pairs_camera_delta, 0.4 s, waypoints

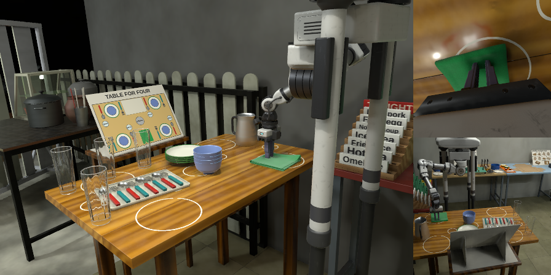R 272 74 1402, 4 96 27, 71 -22 67, 16. Base. Camera 1216, -5 -96 -27

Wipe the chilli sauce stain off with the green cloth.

position x=-34 y=-3 z=+43 rotation rx=-0.2 ry=+0.3 rz=-0.4 grip=+1 | base forward=+0 left=+0 turn_left=-0.1
